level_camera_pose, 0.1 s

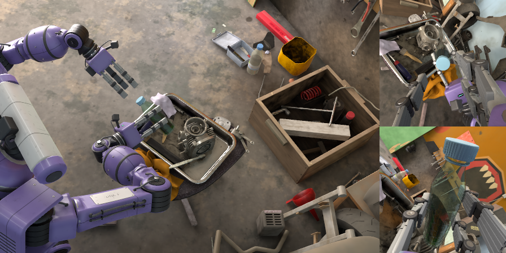R 0 1478 938, 75 1 66, 46 -73 -51, 46. L -118 1368 993, 68 66 -32, 30 -65 -70, 60. Camera 2062, 8 85 52, 100 -9 0
R500870485575501566546427449046 L471842498568566468530435430060

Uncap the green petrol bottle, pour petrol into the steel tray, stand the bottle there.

R500869485575501566546427449037 L473843498568566468530435431060
